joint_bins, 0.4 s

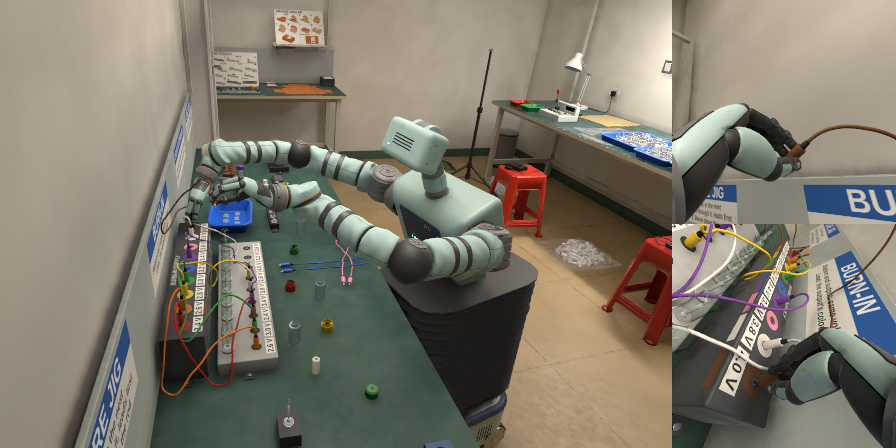R joints 110 74 -75 62 135 -65 -37, 751 -335 150, 33 -11 -94, 54 84 9, 4, tips 11 30 104, 21 46 106, 5 47 105. L joints 119 43 -69 87 26 -85 141, 757 6 351, 89 -31 -33, -44 -43 -79, 7, tips 12 -30 104, 20 -49 105, 5 -49 105. Torso joints 71. Base. Camera 965 901 747, -44 -78 -45, -88 47 5

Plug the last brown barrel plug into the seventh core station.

127 127 128 127 128 129 127 0 128 125 129 128 130 129 128 129 128 128 128 128 127 128 128 128 0 128 128 128 128 128 128 128 128 128 128 128 128 128
